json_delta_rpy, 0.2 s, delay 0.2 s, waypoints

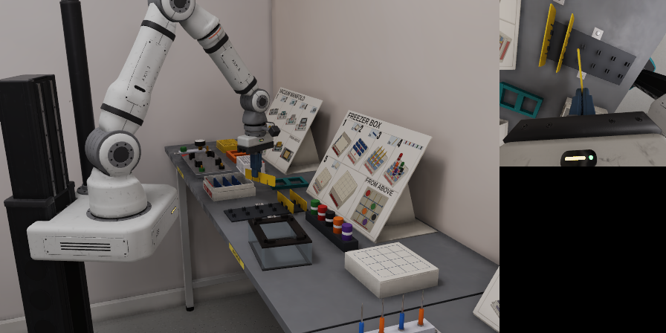R 390 286 954, -1 -1 -100, -63 -77 1, 1. Base. Camera 554 -1178 1410, -12 95 -28, 99 12 -3

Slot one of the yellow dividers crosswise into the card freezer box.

{"arm": {"position": {"x": -69.0, "y": 51.0, "z": -2.2}, "rotation": {"roll": 0.3, "pitch": -0.1, "yaw": 40.6}, "grip": 0.00}}
